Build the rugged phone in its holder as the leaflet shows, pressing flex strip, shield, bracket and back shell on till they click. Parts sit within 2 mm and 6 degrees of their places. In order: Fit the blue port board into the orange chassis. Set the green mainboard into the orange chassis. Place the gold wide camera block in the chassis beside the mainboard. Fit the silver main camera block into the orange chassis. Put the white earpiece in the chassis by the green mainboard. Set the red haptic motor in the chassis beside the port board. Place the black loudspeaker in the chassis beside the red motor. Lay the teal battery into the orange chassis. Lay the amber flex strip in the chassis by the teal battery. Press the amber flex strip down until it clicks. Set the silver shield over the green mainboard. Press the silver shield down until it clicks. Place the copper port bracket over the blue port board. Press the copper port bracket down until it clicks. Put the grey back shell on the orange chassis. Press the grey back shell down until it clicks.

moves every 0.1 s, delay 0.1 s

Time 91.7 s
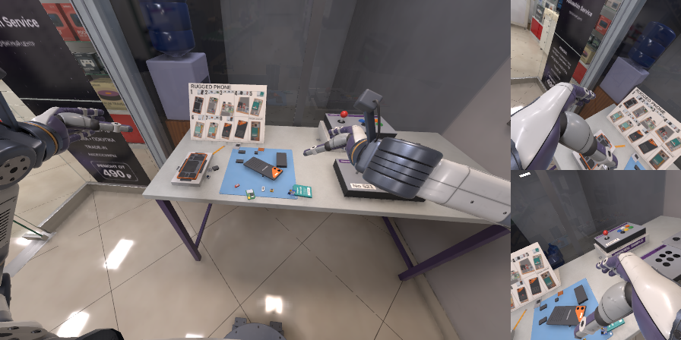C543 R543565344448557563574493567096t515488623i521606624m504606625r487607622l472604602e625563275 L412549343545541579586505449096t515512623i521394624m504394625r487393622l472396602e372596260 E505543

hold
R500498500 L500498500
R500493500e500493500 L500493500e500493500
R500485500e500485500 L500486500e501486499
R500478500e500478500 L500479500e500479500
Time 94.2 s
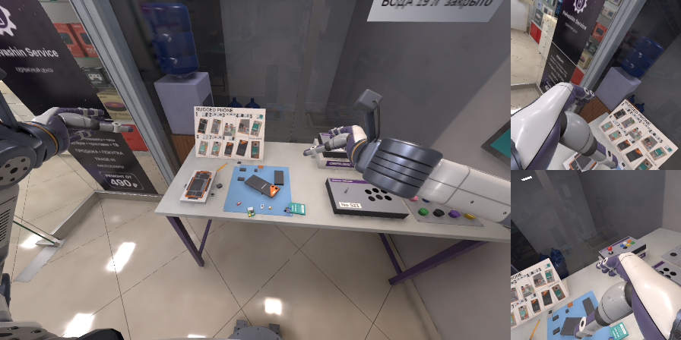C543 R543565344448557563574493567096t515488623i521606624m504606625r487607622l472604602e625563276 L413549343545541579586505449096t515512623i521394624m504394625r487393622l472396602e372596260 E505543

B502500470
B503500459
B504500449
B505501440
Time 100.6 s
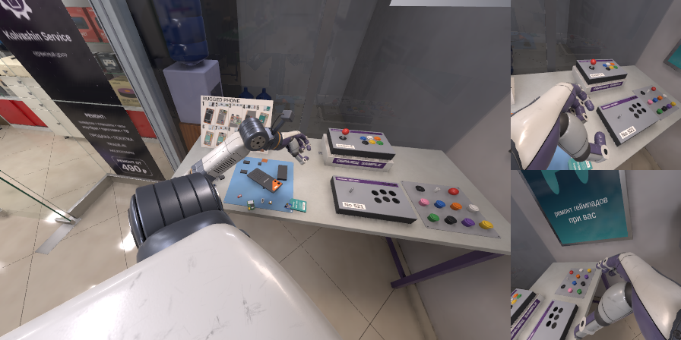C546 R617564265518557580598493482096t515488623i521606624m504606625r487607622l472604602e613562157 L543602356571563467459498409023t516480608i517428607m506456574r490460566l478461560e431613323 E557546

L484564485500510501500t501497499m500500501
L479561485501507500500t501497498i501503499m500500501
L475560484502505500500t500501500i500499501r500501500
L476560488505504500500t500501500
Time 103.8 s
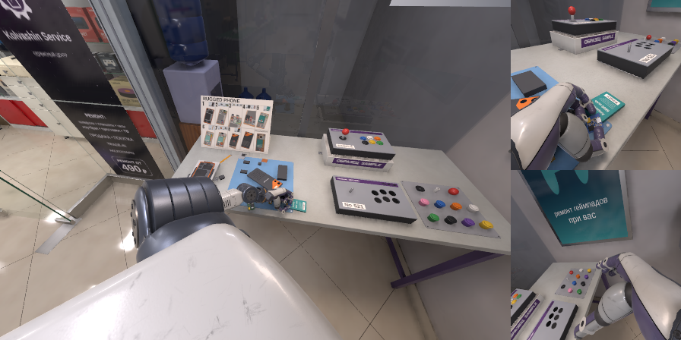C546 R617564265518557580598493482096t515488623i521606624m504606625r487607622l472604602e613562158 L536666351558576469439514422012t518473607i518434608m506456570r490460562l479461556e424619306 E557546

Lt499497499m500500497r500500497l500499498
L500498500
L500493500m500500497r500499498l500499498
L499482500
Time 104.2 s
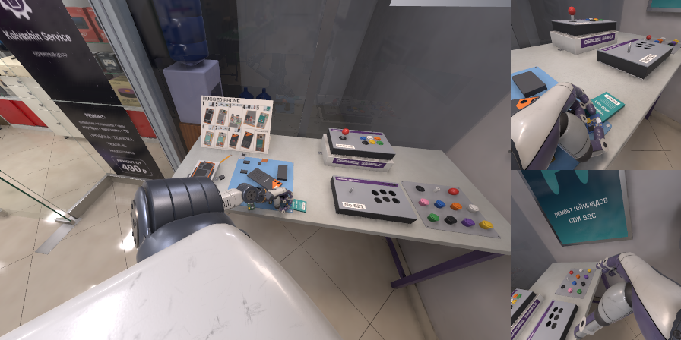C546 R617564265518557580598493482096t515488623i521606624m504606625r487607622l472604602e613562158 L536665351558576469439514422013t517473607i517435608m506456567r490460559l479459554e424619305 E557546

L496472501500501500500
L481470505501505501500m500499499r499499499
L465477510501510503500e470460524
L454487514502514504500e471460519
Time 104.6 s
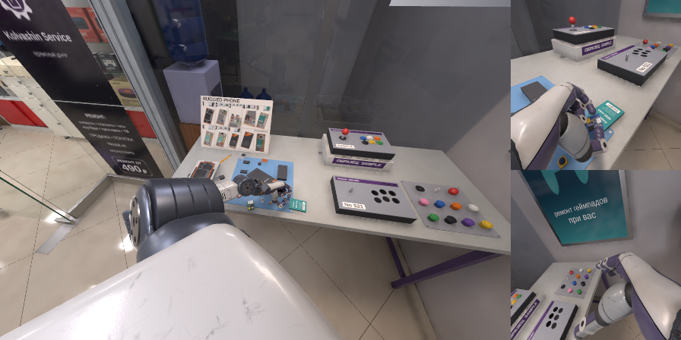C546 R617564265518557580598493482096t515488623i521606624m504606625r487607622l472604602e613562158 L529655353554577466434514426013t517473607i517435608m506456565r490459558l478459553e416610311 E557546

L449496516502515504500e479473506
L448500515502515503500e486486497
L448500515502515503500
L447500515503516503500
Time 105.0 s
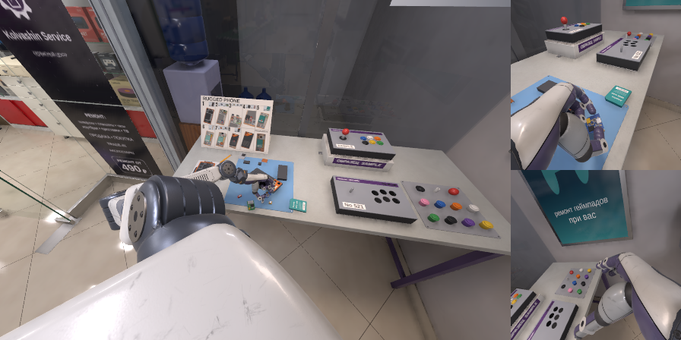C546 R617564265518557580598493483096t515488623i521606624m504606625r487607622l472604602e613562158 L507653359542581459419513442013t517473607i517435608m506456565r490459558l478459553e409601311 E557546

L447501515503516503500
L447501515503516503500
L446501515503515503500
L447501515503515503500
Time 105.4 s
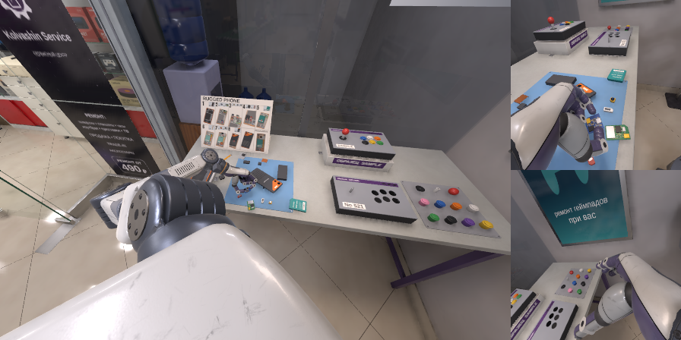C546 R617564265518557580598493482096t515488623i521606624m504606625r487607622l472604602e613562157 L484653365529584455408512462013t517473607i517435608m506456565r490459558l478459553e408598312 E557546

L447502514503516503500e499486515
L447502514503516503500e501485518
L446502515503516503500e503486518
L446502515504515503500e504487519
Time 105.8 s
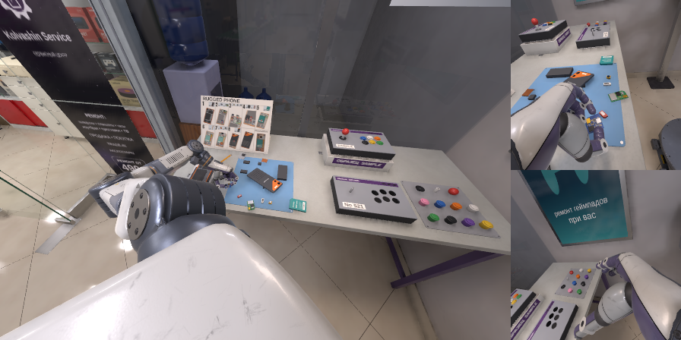C546 R617564265518557580598493482096t515488623i521606624m504606625r487607622l472604602e613562158 L462654371517587455402511484013t517473607i517435608m506456565r490459558l478459553e408593318 E557546

L447502514504515502500
L447502513504516502500
L450503513504515502500
L460511511503512502500
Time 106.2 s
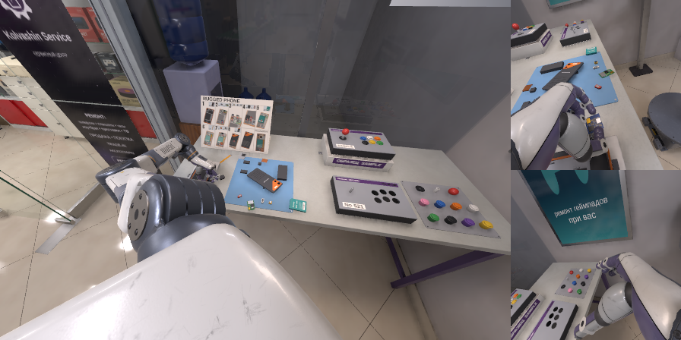C546 R617564265518557580598493482096t515488623i521606624m504606625r487607622l472604602e613562158 L440655377506591458401510506013t517473607i517435608m506456565r490459558l478459553e411588327 E557546

L473517507502508502500
L486514503
hold
L499501500500501501500
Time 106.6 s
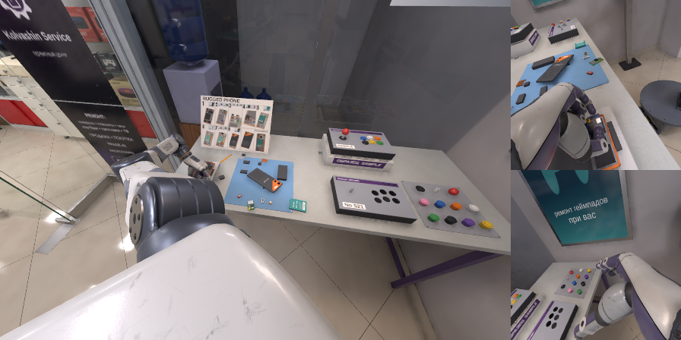C546 R617564265518557580598493482096t515488623i521606624m504606625r487607622l472604602e613562157 L432659379502591459401508513013t517473607i517435608m506456565r490459558l478459553e416589332 E557546

hold
hold
L500501500
hold
hold
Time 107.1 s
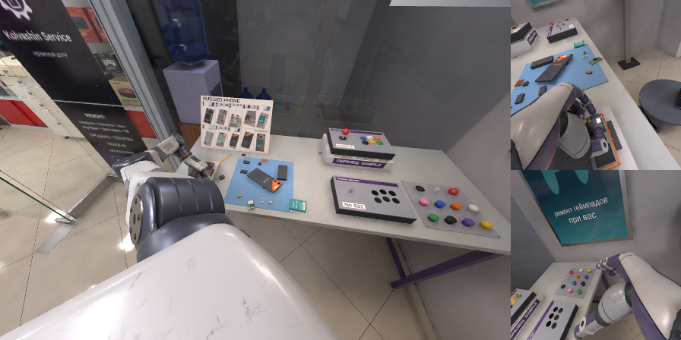C546 R617564265518557580598493482096t515488623i521606624m504606625r487607622l472604602e613562157 L432659379502591459401508514013t517473607i517435608m506456565r490459558l478459553e416589332 E557546

L500504499506500500500
L500508499511501500500
L500508499509501500500
L500505500
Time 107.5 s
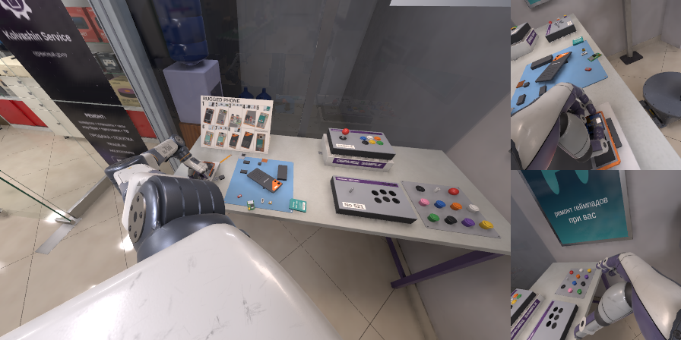C546 R617564265518557580598493482096t515488623i521606624m504606625r487607622l472604602e613562158 L433662379501595469401506515013t517473607i517435608m506456565r490459558l478459553e412589328 E557546

L500503500
hold
L499501499
L498501498
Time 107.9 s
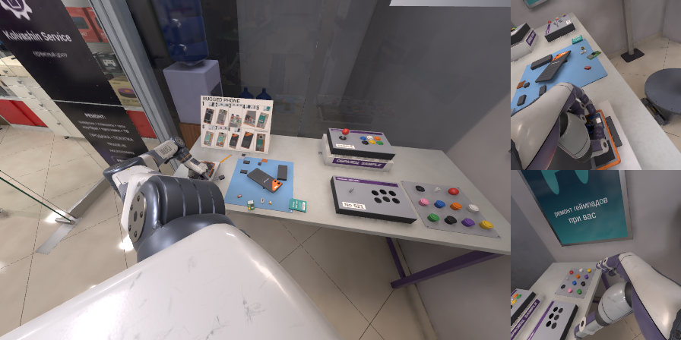C546 R617564265518557580598493482096t515488623i521606624m504606625r487607622l472604602e613562158 L432663379501595469401506515013t517473607i517435608m506456565r490459558l478459553e412590327 E557546

L498502499497500500500
L499502501494500500500t500498498i501504498r500499500
Lt500499500i500502500
Lt500501500i500499500r500501500
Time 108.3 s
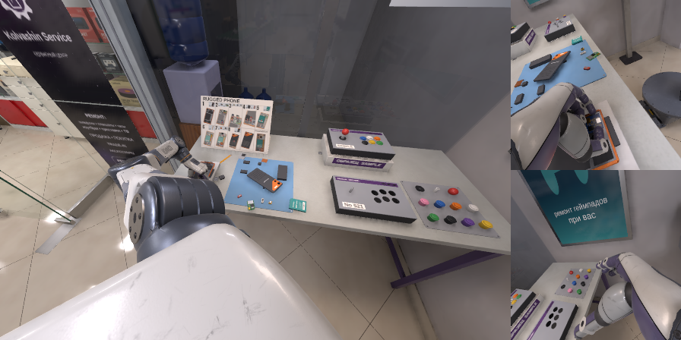C546 R617564265518557580598493482096t515488623i521606624m504606625r487607622l472604602e613562158 L432663379501594465401507515013t518473607i517435608m506456565r490458558l478459553e415590330 E557546

L500501500t499504500i499497500r500501500
hold
hold
L500501500
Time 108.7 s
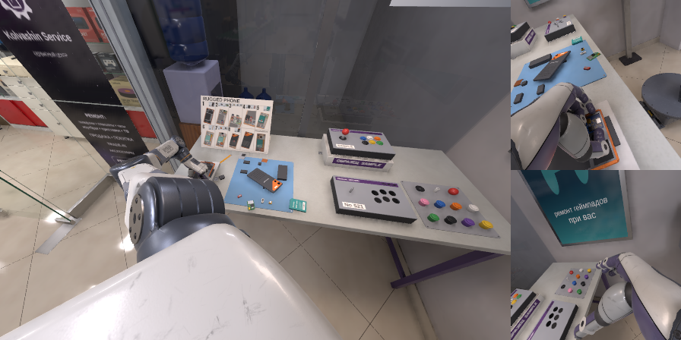C546 R617564265518557580598493482096t515488623i521606624m504606625r487607622l472604602e613562158 L432663379501594465401507515017t517476606i517433608m506456565r490459558l478459552e415590330 E557546

Li500498501
Lt500500501
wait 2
L500499500t499501501i499498501
L502495499
L513488495500499501500e487492490
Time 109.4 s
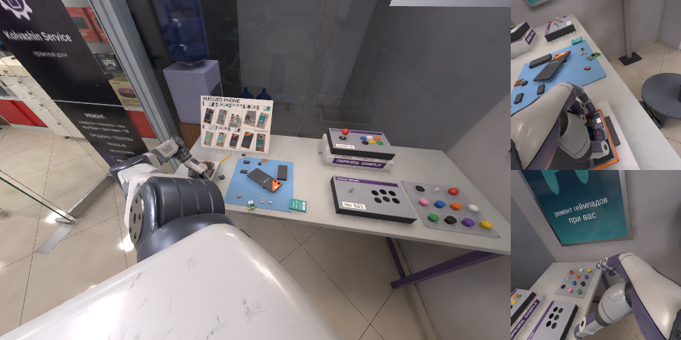C546 R617564265518557580598493482096t515488623i521606624m504606625r487607622l472604602e613562157 L432662379501593465401507515019t517477607i517431609m506456565r490459558l478459552e414590329 E557546

L526482490500496501500t500502499i500496499m500501504r500500502l500500502e480491482
L542486483500494501500i500497499m500500506r500501504e480496476
L553494478500492501500i500498499m500500506l501501505
L558499477500491502500m500500505l501501504
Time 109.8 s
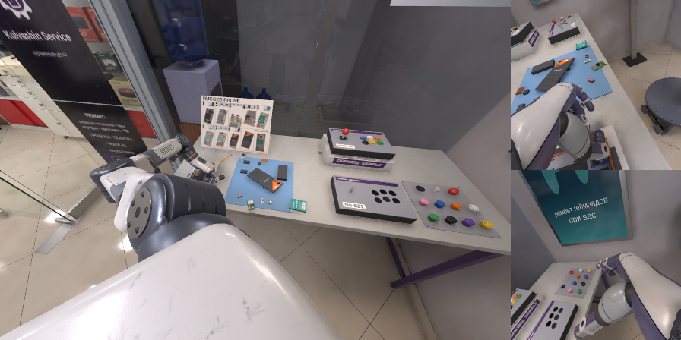C546 R617564265518557580598493482096t515488623i521606624m504606625r487607622l472604602e613562158 L448657373502594465400505508022t517478606i517427608m506456570r490460561l478460555e407588321 E557546

L559501477500490502500m500501504r500500502l501501504
L559501477501491501500r500500502e497506489
L560501476501491501500r500500502
L560501476500491501500r500500502l500500501
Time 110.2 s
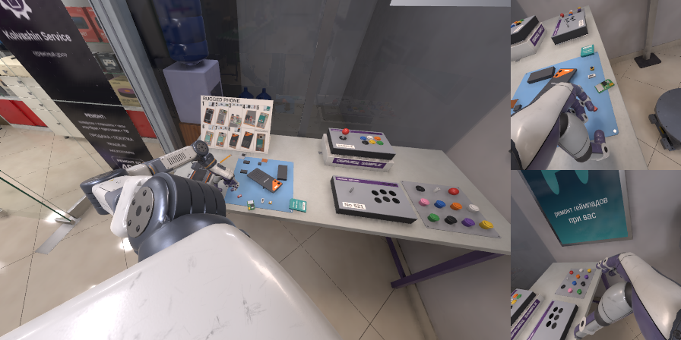C546 R617564265518557580598493482096t515488623i521606624m504606625r487607622l472604602e613562158 L472657363503594466400501495021t517479606i517428608m506457574r490460564l479461559e405590316 E557546

L557503478500491501500r500500502
L544511484501493500500
L528519489501495500500
L513516495e505505503
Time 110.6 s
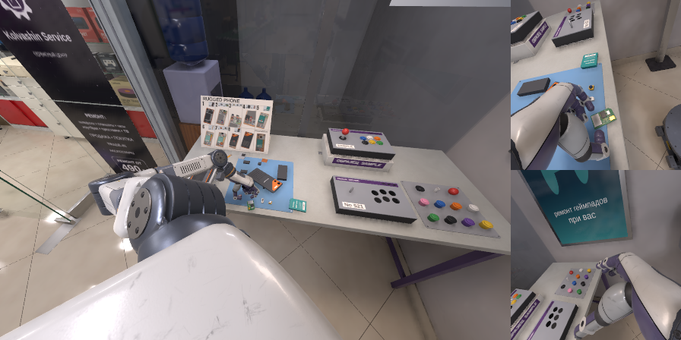C546 R617564265518557580598493482096t515488623i521606624m504606625r487607622l472604602e613562158 L490661356505594466401500485021t517479606i517428608m506457574r490460566l479461559e407594317 E557546

L504507499
hold
hold
hold
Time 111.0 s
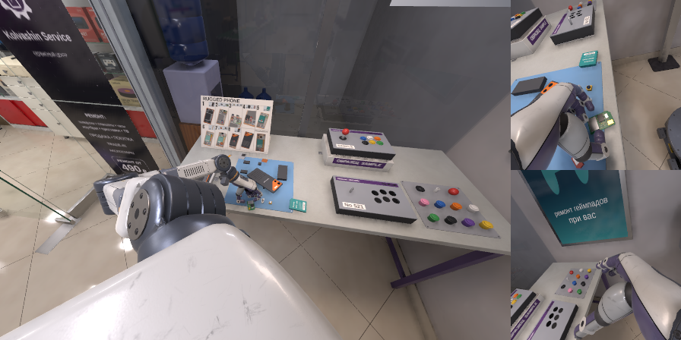C546 R617564265518557580598493482096t515488623i521606624m504606625r487607622l472604602e613562158 L492663355505594466401500485021t517479606i517428608m506457574r490460566l479461559e408594318 E557546

L504507498
L507514497
L506515497
L503513498
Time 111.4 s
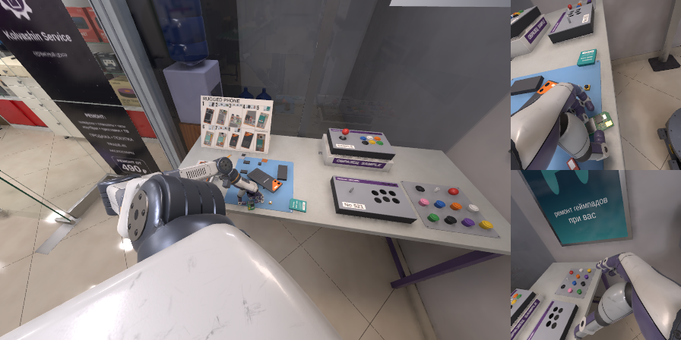C546 R617564265518557580598493482096t515488623i521606624m504606625r487607622l472604602e613562157 L494667354505594466401500485021t517479606i517428608m506457574r490460566l479461559e410596318 E557546

L501508499
L500503500
hold
Lt500495500i500505500
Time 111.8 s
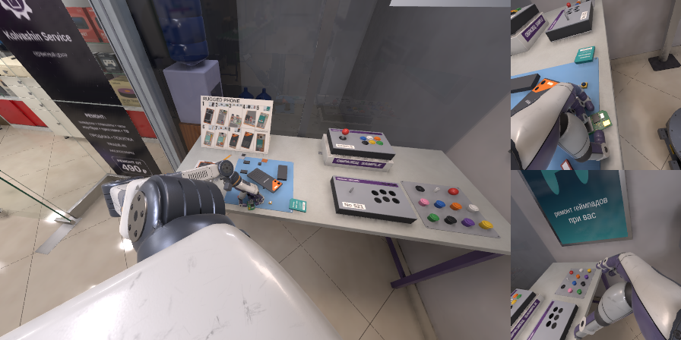C546 R617564265518557580598493482096t515488623i521606624m504606625r487607622l472604602e613562158 L494669354505594467401500485021t517479606i517428608m506457574r490460566l479461559e410597318 E557546

hold
hold
Li501505500
Lt499502500i500501500
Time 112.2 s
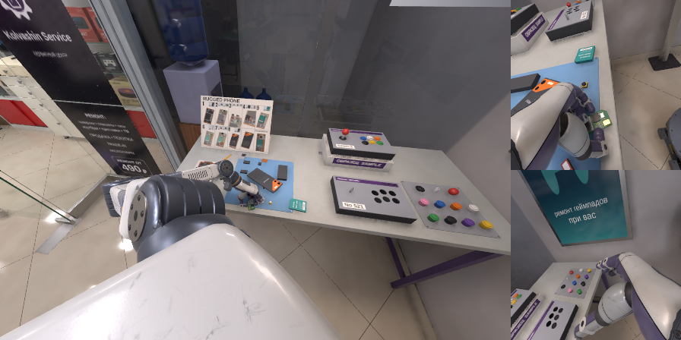C546 R617564265518557580598493482096t515488623i521606624m504606625r487607622l472604602e613562158 L494669354505594467401500485016t517475607i517432608m506457574r490460566l479461559e410597318 E557546

Lt500500499i501503499m500500499r500499499l500500499
Lt500498499i500503498m500500497r500500497l500500497
Lt500496499i500504499l501500497
Lt500496499m500500497r500500497
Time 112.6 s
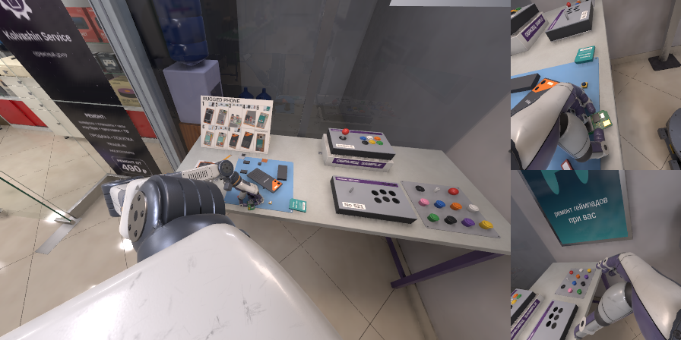C546 R617564265518557580598493482096t515488623i521606624m504606625r487607622l472604602e613562158 L494669354505594467401500485016t517476606i517433608m506457571r490460563l479461557e410597318 E557546

Lt500497499m500500497r500500497l501499498
Lt500498499i501504499m500500497l500500498
Lm500500497r500499498l500500498
L500498500m500499498l500499498
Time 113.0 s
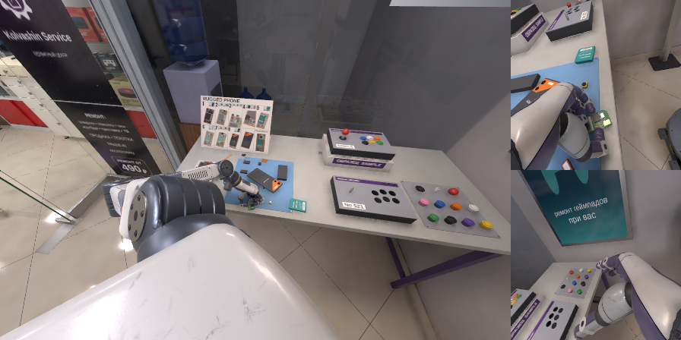C546 R617564265518557580598493482096t515488623i521606624m504606625r487607622l472604602e613562158 L494669354505594467401500485015t517475607i517433608m506457568r490460561l479460555e410597318 E557546

L500494500t500497499m500499498r500499499
L500483500r500499498
L498473502500499500500t500499499i500503499r500499499
L487471512500492500500m500500501l500501501
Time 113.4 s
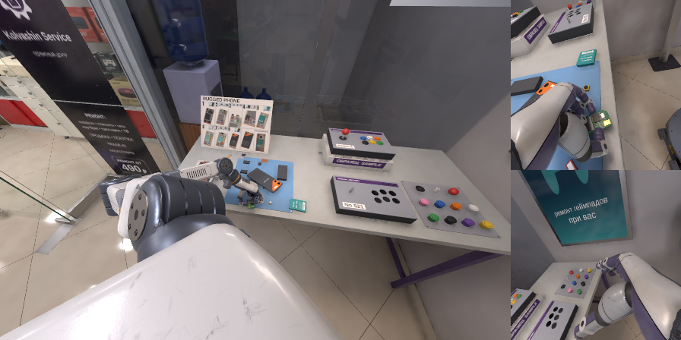C546 R617564265518557580598493482096t515488623i521606624m504606625r487607622l472604602e613562157 L494663354506594467401500484016t517475607i518433608m506456566r490459559l479459553e408594318 E557546

L474476523500485500500r500500501
L464486531500480499500m500500502
L461494536501478499500e492505477
L460499537501476500500e497513476
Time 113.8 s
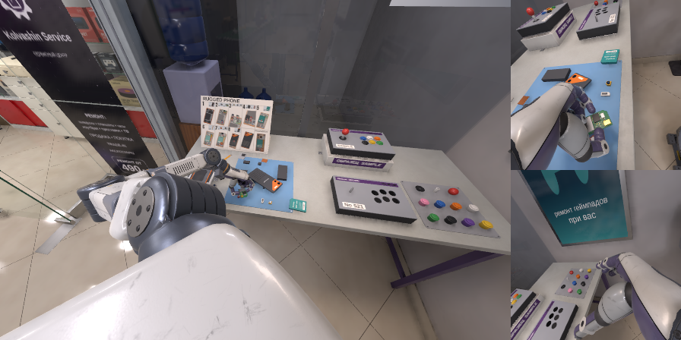C546 R617564265518557580598493482096t515488623i521606624m504606625r487607622l472604602e613562158 L481656366515594470409501459016t518475607i517433608m506456568r490459560l478460554e404593310 E557546

L460501537501476500500t500498499i501504498m500500499e498510481
L460501537501476500500r500500499l500499499
L460500536502476501500t500496499i501506498m500500498
L460500536502476501500m500500498r499499498l500499498
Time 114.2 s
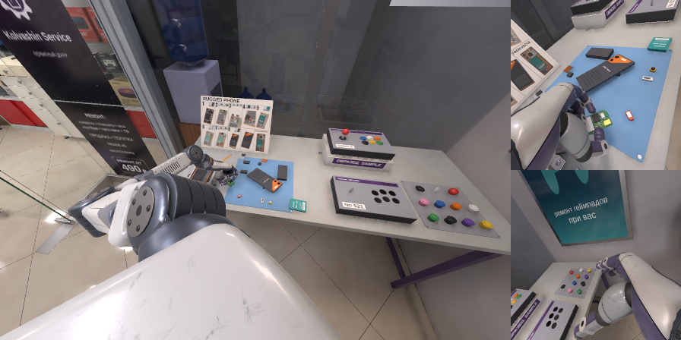C546 R617564265518557580598493482096t515488623i521606624m504606625r487607622l472604602e613562157 L465656382524595478428502430016t518475607i517433608m506456567r490459559l478459554e403596304 E557546

L460500536502476500500
L460500537502476500500
L461500536501476501500e499496504
L461500536501476501500e499494508
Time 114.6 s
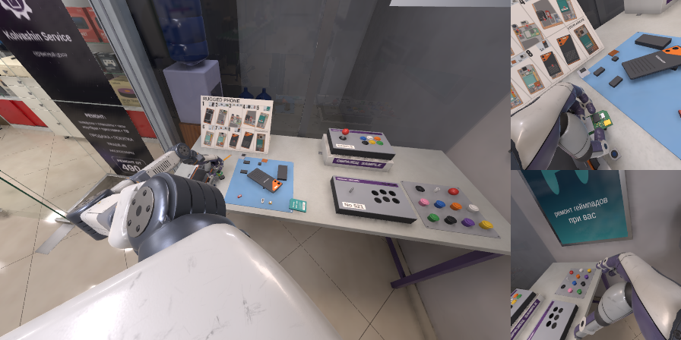C546 R617564265518557580598493482096t515488623i521606624m504606625r487607622l472604602e613562158 L448656397530595489456503410016t518475607i517433608m506456565r490458558l478459552e403596304 E557546

L463502535502477501500
L470509528502482501500
L481514518501488501500
L492512509500494501500
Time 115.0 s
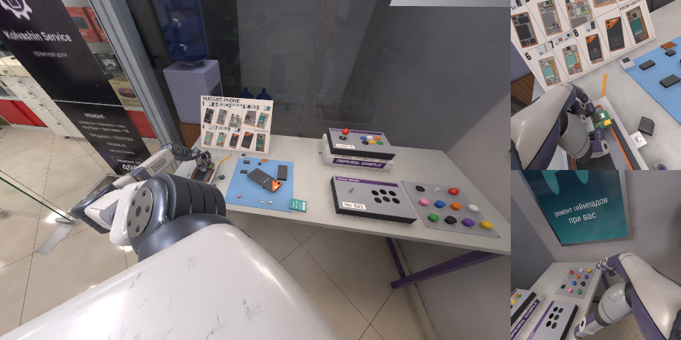C546 R617564265518557580598493482096t515488623i521606624m504606625r487607622l472604602e613562158 L436659409531595498481505402016t518475607i517433608m506456565r490458558l478459552e404596307 E557546

hold
L500501500t499497498i500504498
Lt499498498m500500501r500500501l501500501
Lm500500502r500501502l501501502
